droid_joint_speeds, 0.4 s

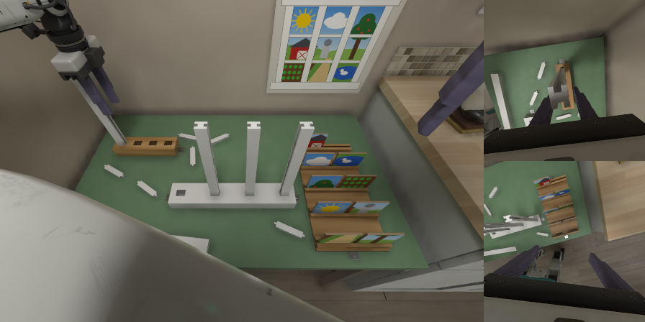R joints 132 38 -104 100 -56 98 -120, 406 -172 1165, 0 0 -100, 0 -100 0, 128. L joints 111 75 -117 70 -83 85 -73, 439 591 949, 0 0 -100, 91 41 0, 45. Torso joints 380. Base. Head 24 53. Camera 138 30 1341, 55 24 -80, 41 -91 0

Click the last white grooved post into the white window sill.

[0.00, 0.00, 0.00, -0.01, 0.00, 0.01, -0.01, 0.00, 0.12, 0.04, -0.19, -0.17, 0.05, -0.04, -0.26, 0.65, -0.003, 0.000, 0.000, 0.000, 0.00, 0.00]
